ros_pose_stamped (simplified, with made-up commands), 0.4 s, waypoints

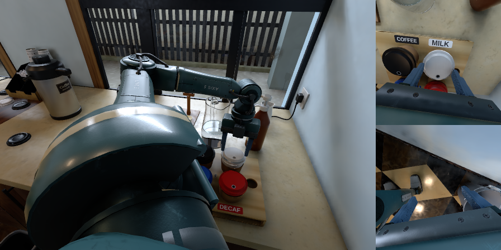R 91 -360 488, 0 -1 -100, 2 -100 1, 110. L 361 440 989, -7 -8 -99, 77 -64 0, 68. Base. Head 70 36. Camera 59 82 1418, 28 76 -59, 94 -34 0
right_pose: {position: {x: 0.0911, y: -0.3595, z: 0.4880}, orientation: {x: 1.000, y: 0.010, z: 0.001, w: 0.007}}
right_gripper: {position: 0.1100}
left_pose: {position: {x: 0.3611, y: 0.4400, z: 0.9889}, orientation: {x: 0.903, y: 0.426, z: -0.048, w: 0.021}}
left_gripper: {position: 0.0680}
base: {forward: 0.0000, left: 0.0000, turn_left: 0.000}
head: {pan: 1.221, tilt: 0.637}

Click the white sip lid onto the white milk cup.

right_pose: {position: {x: 0.0911, y: -0.3596, z: 0.4879}, orientation: {x: 1.000, y: 0.010, z: 0.001, w: 0.007}}
left_pose: {position: {x: 0.3557, y: 0.4342, z: 1.0031}, orientation: {x: 0.897, y: 0.441, z: -0.009, w: 0.009}}
left_gripper: {position: 0.0620}
base: {forward: 0.0001, left: 0.0000, turn_left: 0.000}
